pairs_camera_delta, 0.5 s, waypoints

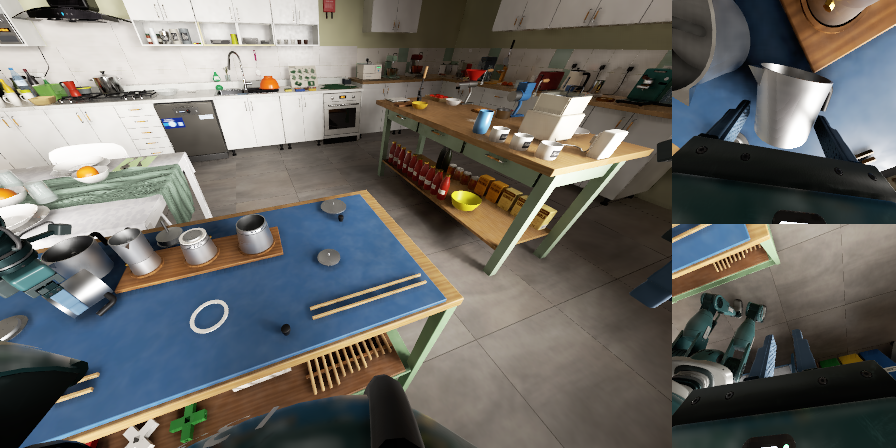R 368 76 254, -1 79 62, 97 -15 21, 25. L -591 165 492, 2 76 65, 91 26 -34, 90. Base. Head 11 39. Camera 1310, 0 -78 -62

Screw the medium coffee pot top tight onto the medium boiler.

R: position x=+0 y=+0 z=+0 | L: position x=+0 y=+0 z=+0 rotation rx=+0.0 ry=+0.0 rz=+0.0 grip=-40 | base forward=+0 left=+0 turn_left=+0.0
